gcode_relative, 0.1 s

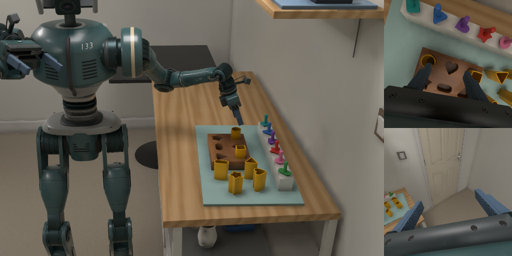R 446 -26 1347, 61 72 -32, 79 -57 23, 110. L 21 625 973, 0 35 -94, 100 4 2, 68. Base. Camera 1718 244 1797, -89 10 -45, 10 99 2

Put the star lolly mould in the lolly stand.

T2 G91 G1 X24.0 Y-3.3 Z0.4 A-0.2 B0.1 C-3.0 S67.6
